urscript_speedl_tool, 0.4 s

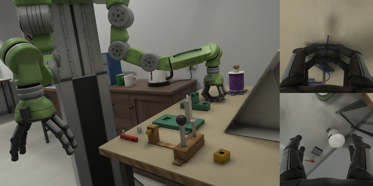R -289 243 520, 0 100 0, 100 0 -1, 126, tips 18 -74 147, 18 74 147, -18 74 147, -18 -74 147. L 346 325 1038, 0 100 0, -77 0 64, 0, tips 18 9 131, 18 -5 131, -18 -7 131, -18 7 131. Base. Camera 322, -3 22 98, 99 12 0

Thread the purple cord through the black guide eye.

speedl(in_tool([0.000, 0.000, 0.000, 0.00, 0.00, 0.00]), a=5) # right
rq_move(0) # right
set_thumb([0.000, 0.000, 0.000]) # right
set_index([0.000, 0.000, 0.000]) # right
set_middle([0.000, 0.000, 0.000]) # right
set_ring([0.000, 0.000, 0.000]) # right
speedl(in_tool([0.000, 0.000, -0.006, 0.00, 0.00, 0.00]), a=5) # left
rq_move(255) # left
set_thumb([0.000, -0.003, -0.002]) # left
set_index([0.000, 0.005, -0.003]) # left
set_middle([0.000, 0.001, -0.003]) # left
set_ring([0.000, -0.001, -0.003]) # left
set_base([0.000, 0.000, 0.000])
